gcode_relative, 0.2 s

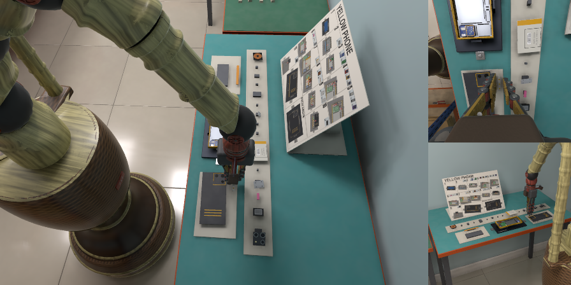R 579 48 47, 1 1 -100, 99 13 1, 16. Base. Camera 612 -294 835, -13 49 -86, 98 19 -3

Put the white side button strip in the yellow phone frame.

G91 G1 X0.1 Y-0.2 Z-2.2 A0.0 B0.0 C0.0 S15.8
